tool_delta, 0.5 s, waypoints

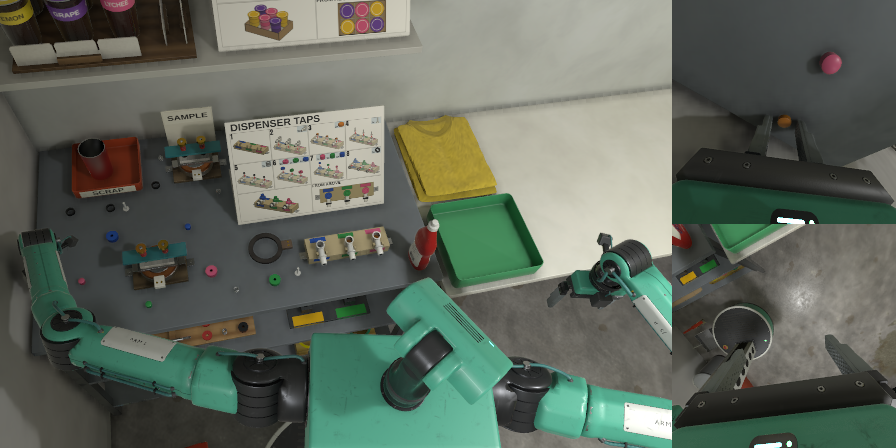R 672 1112 504, 0 100 0, 100 0 0, 110. L -653 1435 621, -18 97 -17, 69 0 -73, 32. Base. Camera 1453, 8 85 52, 100 -10 0

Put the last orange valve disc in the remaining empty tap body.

L499500495500500500482 B500500500
